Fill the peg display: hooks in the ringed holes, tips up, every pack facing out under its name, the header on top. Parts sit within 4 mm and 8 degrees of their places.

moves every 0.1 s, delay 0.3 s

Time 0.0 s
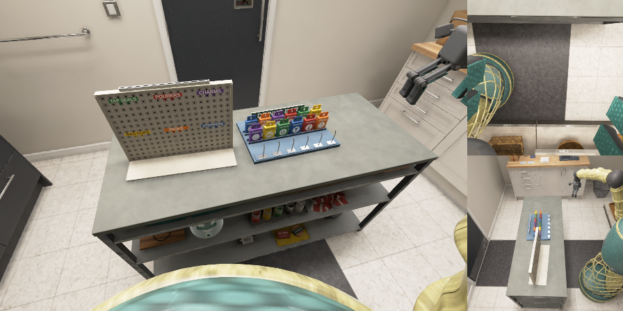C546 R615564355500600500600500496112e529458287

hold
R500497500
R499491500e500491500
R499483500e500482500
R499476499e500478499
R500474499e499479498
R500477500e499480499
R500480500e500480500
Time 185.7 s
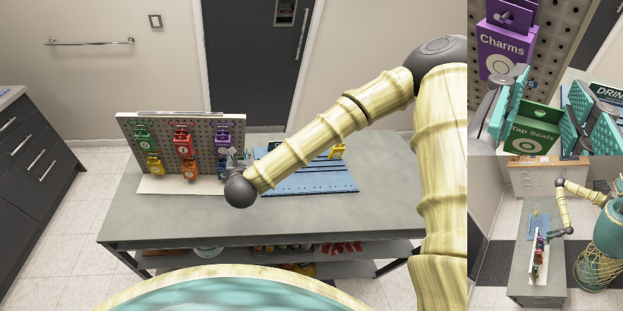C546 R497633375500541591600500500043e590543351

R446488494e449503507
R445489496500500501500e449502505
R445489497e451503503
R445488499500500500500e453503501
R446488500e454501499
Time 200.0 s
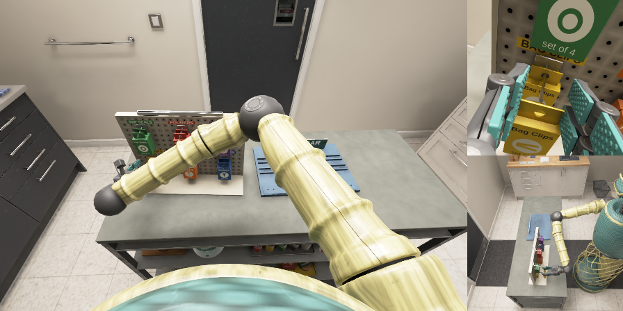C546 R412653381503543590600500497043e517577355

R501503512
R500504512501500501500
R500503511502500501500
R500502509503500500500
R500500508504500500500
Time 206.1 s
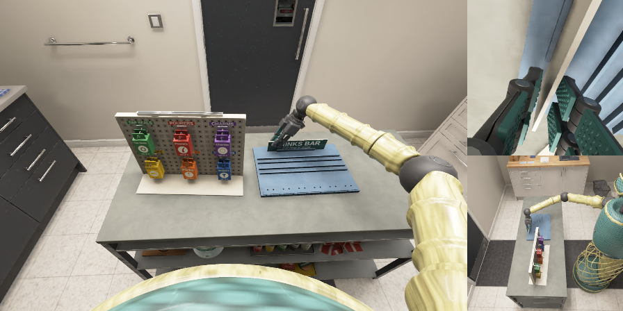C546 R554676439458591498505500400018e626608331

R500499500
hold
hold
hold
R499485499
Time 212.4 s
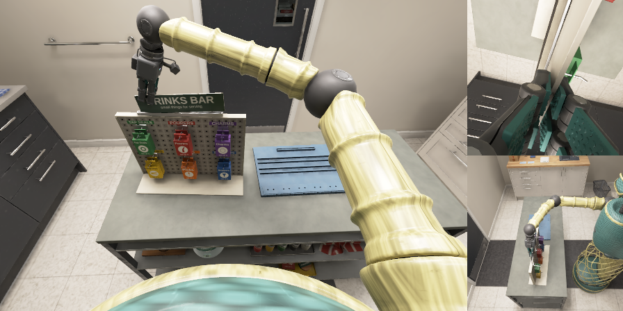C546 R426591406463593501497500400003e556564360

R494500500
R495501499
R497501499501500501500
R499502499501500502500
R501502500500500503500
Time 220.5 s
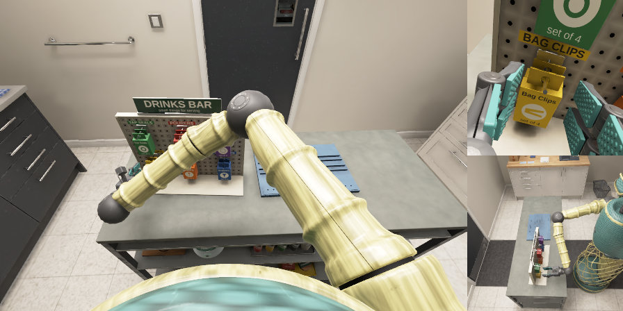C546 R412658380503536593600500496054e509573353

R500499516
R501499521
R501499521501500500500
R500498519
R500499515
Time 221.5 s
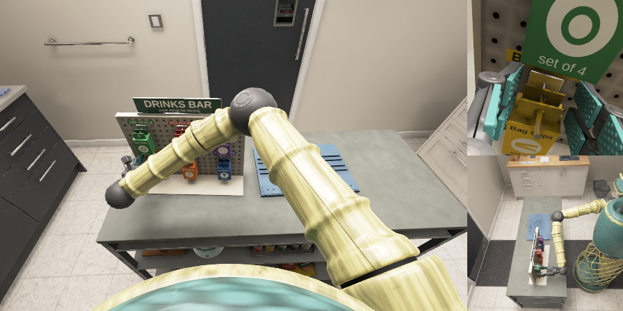C546 R413657393504535593600500496054e511571353

hold
hold
hold
hold
R500499499
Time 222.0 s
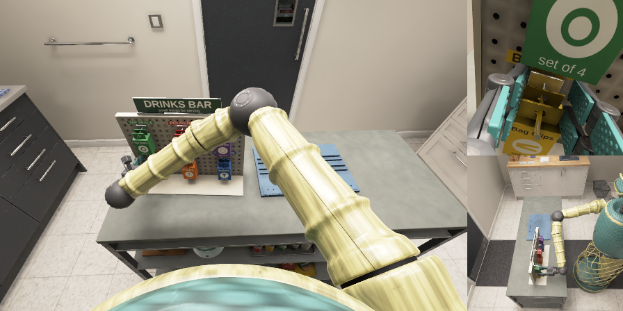C546 R413657392504535593600500496043e511571353

hold
R500500498
hold
R500501499500500500513
hold
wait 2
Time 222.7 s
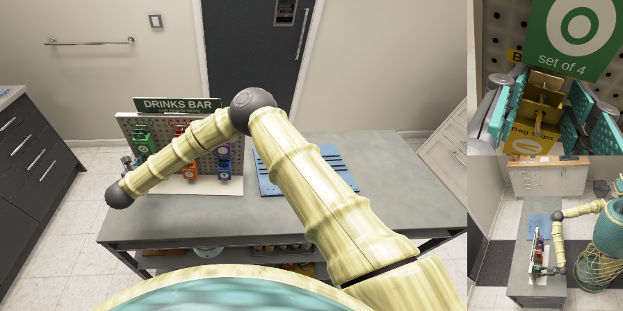C546 R413657392504535593600500496043e511571353

hold
hold
R500494487498500500500
R499487473496500500500e503494501
R498477466495500501500e503491501
R496471466493500500500e505484501
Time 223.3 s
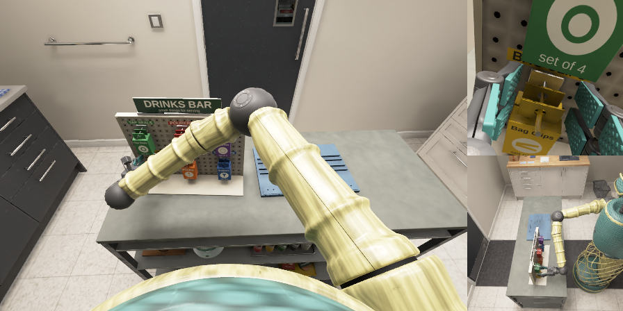C546 R413656390504537593600500496056e511570353

R494462479490500500500e507479501
R491454493488501500500e511478502
R490449499487501501500
R490450500488500501500
R490450500488500500500e509480500
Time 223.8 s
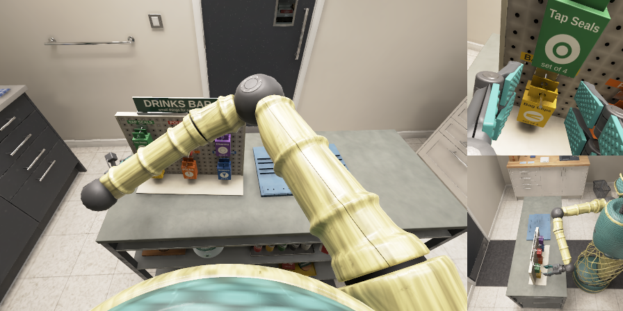C546 R410638377503551586600500496056e515561354

R489449500488500500500e506482499
R490450501488500500500e504481498
R490450501489500500500e502482497
R490449500489500501500e500484497
R490450499489500501500e497485496
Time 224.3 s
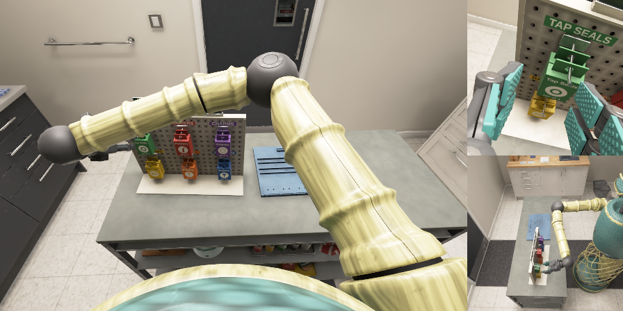C546 R404611377503569572600500496056e520550354

R490450500488500500500e495485495
R490453500489500500500
R492462500492500501500
R494473499494500500500
R497486500497500500500
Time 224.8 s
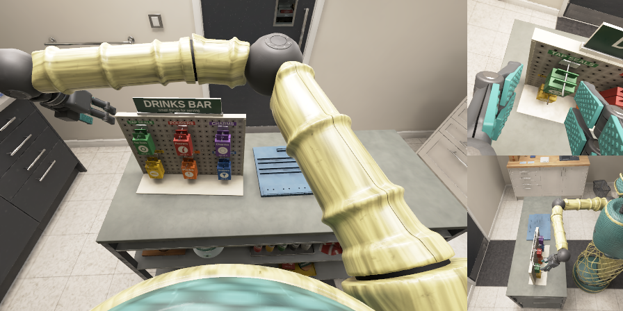C546 R399583377502584555600500497056e518541351

hold
hold
hold
hold
hold
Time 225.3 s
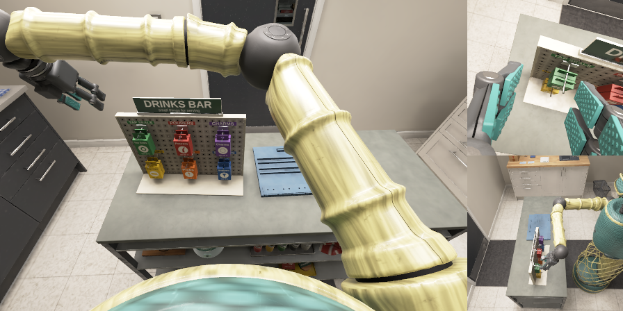C546 R397576377502587550600500497056e516538350

hold
hold
hold
hold
hold
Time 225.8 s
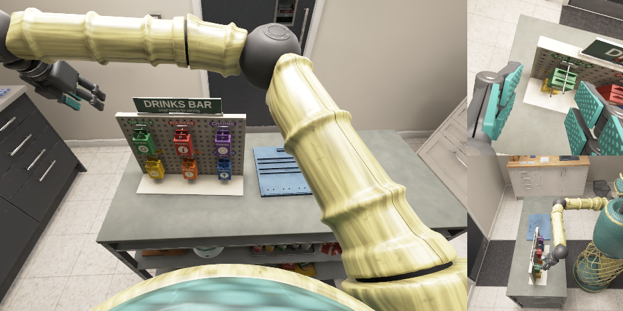C546 R397576377502586550600500497056e516538350

hold
hold
hold
hold
hold
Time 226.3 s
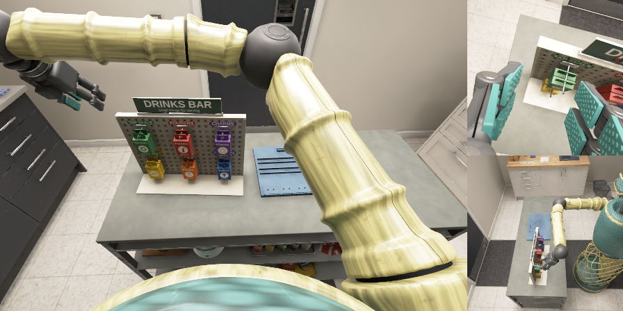C546 R397576377502586550600500497056e516538350

done
